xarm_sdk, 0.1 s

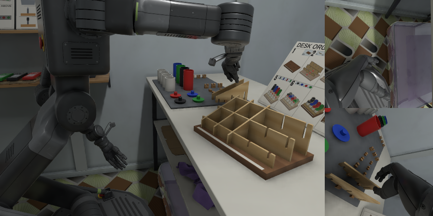R 667 -102 860, 49 -11 -86, 31 95 6, 20, tips 14 29 124, 24 64 126, 7 64 125, -10 40 66, -21 39 60. L 219 193 410, 46 -74 -48, -18 -61 77, 96, tips 15 12 123, 21 -106 124, 4 -106 125, -13 -107 122, -28 -104 102. Base. Camera -132 -796 1091, 48 81 -34, 86 -51 -1
right.set_servo_cartesian([667.0, -101.9, 859.8, 175.8, 30.0, 159.6])
right.set_gripper_position(179)
right.move_thumb(14.5, 29.1, 124.3)
right.move_index(23.7, 64.3, 125.6)
right.move_middle(6.5, 64.2, 124.9)
right.move_ring(-9.7, 40.0, 66.2)
right.move_little(-21.5, 39.2, 59.8)
left.set_servo_cartesian([218.7, 192.6, 409.5, 122.1, -24.6, 17.0])
left.set_gripper_position(850)
left.move_thumb(15.1, 12.0, 123.1)
left.move_index(21.1, -105.7, 124.2)
left.move_middle(4.0, -106.2, 125.3)
left.move_ring(-12.5, -106.9, 121.5)
left.move_little(-28.1, -104.4, 102.2)
base.move(0.0, 0.0, 0.0)

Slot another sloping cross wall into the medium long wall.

right.set_servo_cartesian([667.0, -102.2, 843.5, 175.9, 29.9, 159.6])
right.set_gripper_position(178)
right.move_thumb(14.6, 28.8, 124.4)
right.move_index(23.7, 63.9, 125.6)
right.move_middle(6.8, 64.3, 124.9)
right.move_ring(-9.7, 40.1, 65.6)
right.move_little(-21.3, 39.1, 59.8)
left.set_servo_cartesian([218.9, 192.7, 409.4, 122.1, -24.6, 17.0])
left.move_thumb(15.0, 11.9, 123.1)
left.move_index(21.1, -105.6, 124.3)
base.move(0.1, 0.2, 0.0)
